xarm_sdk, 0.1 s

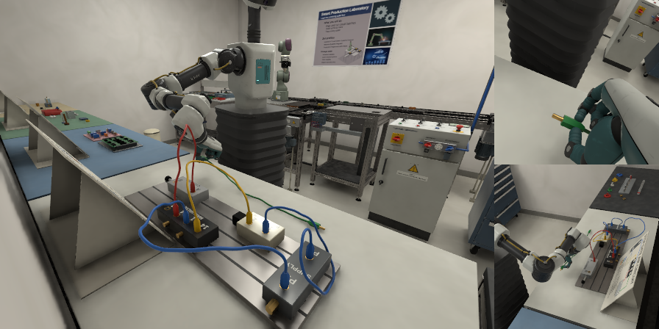R 244 -402 65, -31 -5 -95, -20 98 2, 2, tips 18 34 106, 19 57 108, 6 46 62, -11 43 55, -22 42 50. Base. Camera 1001 -724 385, -77 52 -38, 56 83 0
arm.set_servo_cartesian([243.8, -401.6, 65.0, 179.0, -18.2, -168.2])
arm.set_gripper_position(17)
arm.move_thumb(17.5, 34.5, 106.0)
arm.move_index(18.6, 57.0, 107.9)
arm.move_middle(6.4, 45.7, 61.6)
arm.move_ring(-10.6, 42.9, 55.4)
arm.move_little(-22.4, 42.3, 50.0)
base.move(0.0, 0.0, 0.0)

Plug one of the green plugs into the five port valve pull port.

arm.set_servo_cartesian([257.5, -423.8, 70.1, 172.3, -12.2, -165.3])
arm.set_gripper_position(0)
arm.move_thumb(19.4, 46.9, 99.8)
arm.move_index(21.0, 44.8, 101.4)
arm.move_middle(6.4, 45.7, 61.5)
arm.move_ring(-10.8, 43.1, 55.3)
arm.move_little(-22.0, 42.9, 49.3)
base.move(0.2, 0.0, 0.0)
